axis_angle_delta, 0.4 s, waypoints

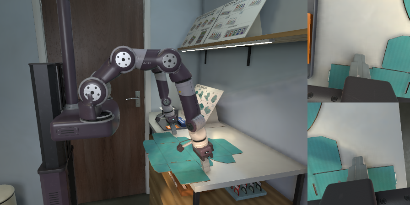R 510 -246 896, 28 1 -96, 0 -100 -1, 0. L 511 193 897, 27 0 -96, 1 -100 1, 0. Base. Camera 115 -953 1363, 22 95 -22, 98 -22 0

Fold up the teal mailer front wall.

right position: -1.6 -0.2 4.8; rotation: -0.88 -0.23 0.42 10.9
left position: 0.7 -1.6 4.5; rotation: -0.11 -0.47 -0.87 9.5; gripper: 1.5
base: 0.0 0.0 0.0
